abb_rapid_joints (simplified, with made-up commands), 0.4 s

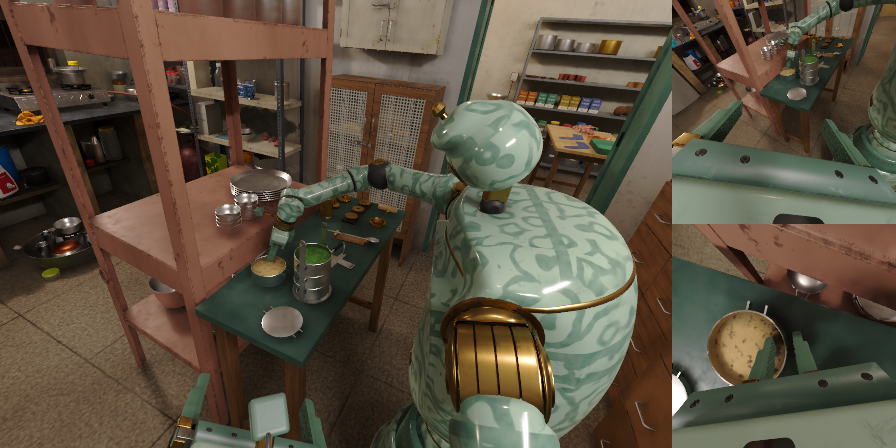R joints 95 40 -102 77 -116 64 2, 645 -250 51, 32 12 -94, 37 -93 1, 25. L joints -7 54 62 126 -87 106 -90, 337 353 339, 45 -80 -39, -87 -31 -38, 110. Torso joints 266. Base. Camera 212 531 689, 23 -83 -50, -95 -30 6
T_ROB_R: MoveAbsJ [94.5,40.0,-102.1,77.1,-115.7,63.7,2.0], v10, fine, tool0;
T_ROB_R: g_MoveTo 25.2;
T_ROB_L: MoveAbsJ [-6.6,53.8,61.6,126.2,-86.7,106.4,-90.2], v10, fine, tool0;
T_ROB_L: g_MoveTo 110.0;
Set_torso [265.6];
Set_base [0.0,0.0,0.0];

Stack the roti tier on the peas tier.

T_ROB_R: MoveAbsJ [94.5,40.0,-102.1,77.1,-115.6,63.7,1.9], v10, fine, tool0;
T_ROB_R: g_MoveTo 0.2;
Set_base [-0.1,-0.1,0.0];
